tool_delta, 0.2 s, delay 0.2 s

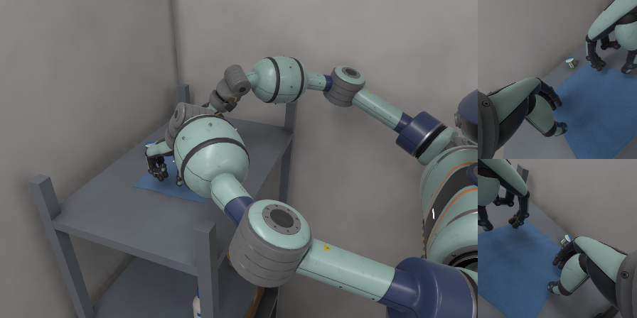R -108 494 867, 0 100 -2, -99 0 15, 35, tips 15 22 125, 24 72 125, 6 72 125, -10 40 66. L -163 492 717, 2 100 3, 85 0 -53, 35, tips 15 -22 124, 24 -72 125, 6 -72 125, -10 -40 66. Camera 911, 0 52 85, 100 0 0

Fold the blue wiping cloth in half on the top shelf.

R500501521500500500501t500501500i500500500m500500500r500500500 L495500522500500500501t500500500i500500500m500500500r500500499
